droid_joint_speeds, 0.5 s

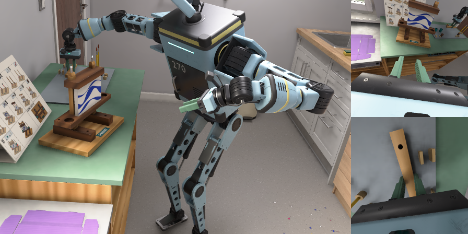R joints 113 87 -115 55 -74 69 -88, 317 -776 24, 0 0 -100, 79 -61 0, 23. L joints 144 104 -115 130 126 -49 -45, 390 313 249, 43 -75 -49, -87 -50 0, 32. Torso joints 433. Base. Camera 1156 1114 765, -60 -66 -45, -77 64 8

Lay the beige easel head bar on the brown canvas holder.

[0.18, 0.16, 0.23, 0.39, -0.35, 0.28, 0.32, 1.00, 0.00, 0.00, 0.00, 0.00, 0.00, 0.00, 0.00, 0.71, 0.000, 0.000, 0.000, 0.000]
